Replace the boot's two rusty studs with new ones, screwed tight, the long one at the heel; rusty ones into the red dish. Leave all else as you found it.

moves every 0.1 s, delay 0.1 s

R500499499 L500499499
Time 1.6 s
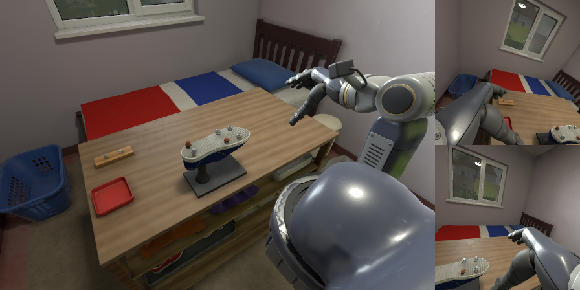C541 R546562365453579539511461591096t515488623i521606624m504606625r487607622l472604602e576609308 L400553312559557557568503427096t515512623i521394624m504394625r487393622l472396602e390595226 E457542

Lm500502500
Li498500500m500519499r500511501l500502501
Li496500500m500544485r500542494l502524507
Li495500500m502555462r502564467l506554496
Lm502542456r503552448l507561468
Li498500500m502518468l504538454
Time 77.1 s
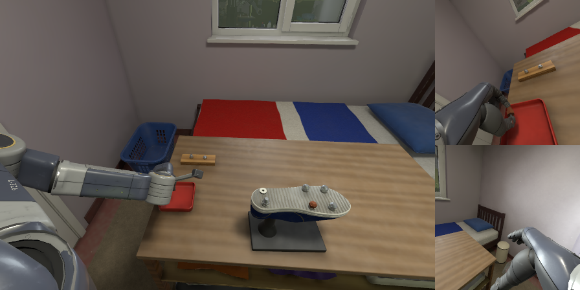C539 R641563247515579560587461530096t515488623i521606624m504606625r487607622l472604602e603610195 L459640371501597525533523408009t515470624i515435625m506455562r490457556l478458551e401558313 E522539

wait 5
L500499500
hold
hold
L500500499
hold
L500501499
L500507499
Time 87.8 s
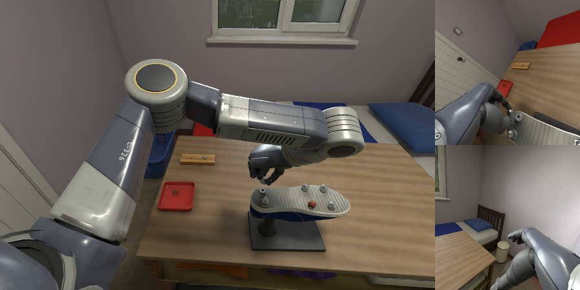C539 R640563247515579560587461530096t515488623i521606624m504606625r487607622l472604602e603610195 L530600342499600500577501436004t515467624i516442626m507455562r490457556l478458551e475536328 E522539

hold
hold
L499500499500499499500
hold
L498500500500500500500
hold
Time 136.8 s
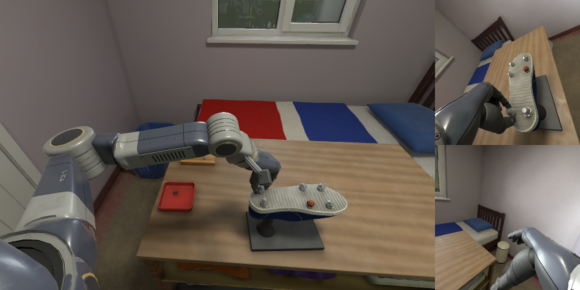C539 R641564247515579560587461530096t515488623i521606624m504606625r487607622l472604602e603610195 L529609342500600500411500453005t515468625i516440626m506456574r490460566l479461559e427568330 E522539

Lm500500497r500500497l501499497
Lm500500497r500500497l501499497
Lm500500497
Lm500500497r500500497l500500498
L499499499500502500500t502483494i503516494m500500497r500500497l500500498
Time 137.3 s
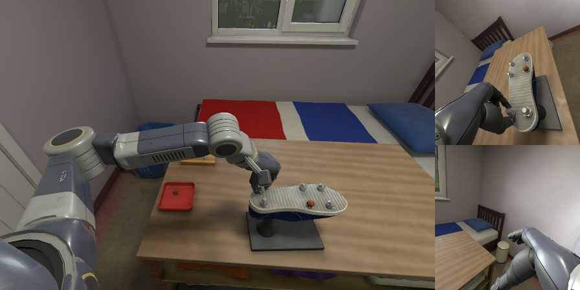C539 R641564247515579560587461530096t515488623i521606624m504606625r487607622l472604602e603610195 L529609342500600500412500453003t515467624i516441625m506456569r490460561l479460554e428568330 E522539

L499499499500512500500t503473489i505525489m500500497
L500499499500522500500t504469487i506529486m500500497r500499498l500499498
L500499499500526500500m500500497
L500499498500527500500t501469487i506529486m500500497
L500499498500528500500t499470486m500499498r499499499l500499499e507506502
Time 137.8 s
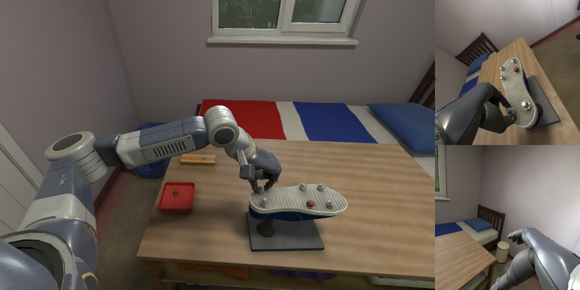C539 R641564247515579560587461530096t515488623i521606624m504606625r487607622l472604602e603610195 L529609342500600500401500489002t520466624i516441625m506456564r491459557l479459552e428572329 E522539

L500499497500527499500
L500499496500517500500t495471486i506530485
L500500496499507500500t492471487r500499499
hold
Lt495479492i504523490
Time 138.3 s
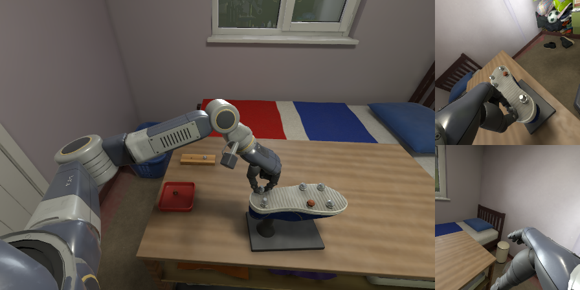C539 R641563246515579560587461530096t515488623i521606624m504606625r487607622l472604602e603610195 L529609342501600500401501514002t524465624i516441625m506455563r490458556l478458551e430574330 E522539

Lt497492498i502508498
Lt500501500i500499500r500501501
Lt499501500i497498500
Lt501502499i498497499
Lt500504499i499496499
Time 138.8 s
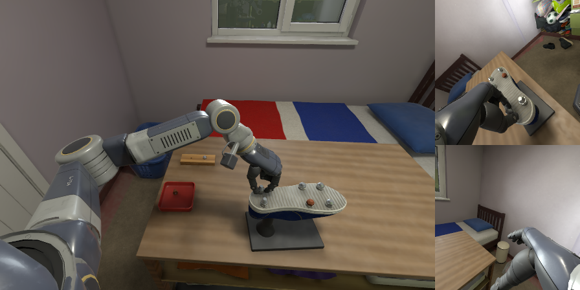C539 R641563247515579560587461530096t515488623i521606624m504606625r487607622l472604602e603610195 L529609341500600500401500515005t524467624i516438626m506455563r490459557l478458551e430574331 E522539

Lt495507500i499495500m500502503r500501502l500501504
Lt493505500m500501504r500501506l500501503
L499499499t493503500m500501508l501502506
Lt495501500l500501503
Lm500500503r500500502l500500503
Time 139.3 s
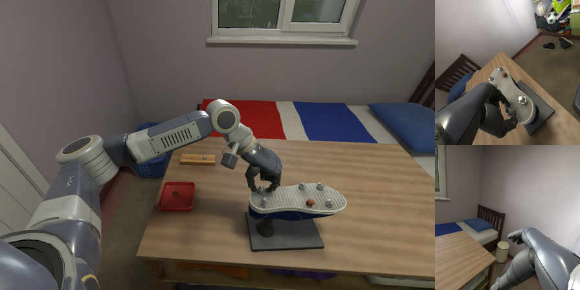C539 R641563247515579560587461530096t515488623i521606624m504606625r487607622l472604602e603610195 L529609341500600500401500515013t518473624i515433626m507457569r490460562l479460556e431574330 E522539

Lm500500502r500500502l500500502
Lm500500502r500500502
L499498499r500500502
L499490499m500500502l500500501
L500481499
L506473497501499500500e507481505
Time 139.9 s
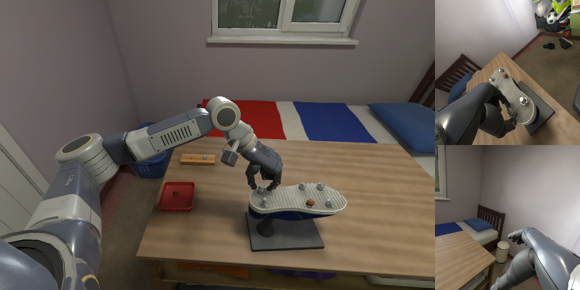C539 R641563247515579560587461530096t515488623i521606624m504606625r487607622l472604602e603610195 L529606341500600500401500515014t516474624i515433626m507457573r490460566l478460559e431573331 E522539

L513469494501497500500l501501501
L525474490500495500500
L536484486500493500500
L542492485500492500500e536483508
L543498484500492500500e537486505
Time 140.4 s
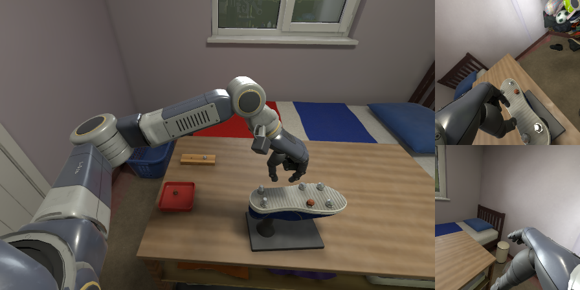C539 R641563247515579560587461530096t515488623i521606624m504606625r487607622l472604602e603610195 L543594337500600500400500506014t516474624i515433626m507457573r490460566l479461560e440563334 E522539

L537504486500493499500e534494503
L529508488500495499500e526498501
L517512493500497499500
L507514496
L501509499500499500500
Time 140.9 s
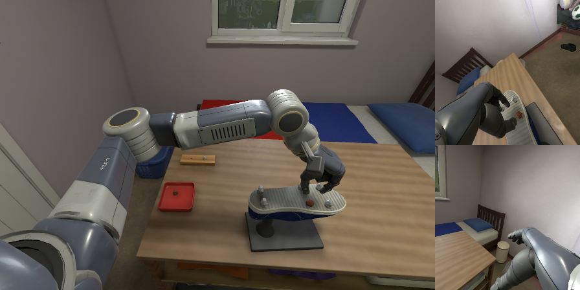C539 R640564247515579560587461530096t515488623i521606624m504606625r487607622l472604602e602610195 L559599331500600500400500496014t516474624i515433626m507457573r490460566l479461560e456560336 E522539

hold
hold
hold
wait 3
L498506499
L498513499
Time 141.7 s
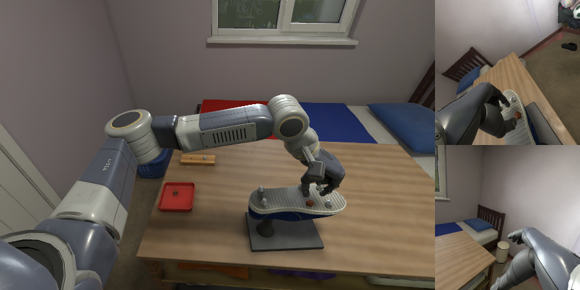C539 R641564247515579560587461530096t515488623i521606624m504606625r487607622l472604602e602610195 L559600331500600500400500496014t516474624i515433626m507457573r490460566l479461560e457561336 E522539

L499517499500499499500
L499516499
L498513499e499503500
L498508500
hold
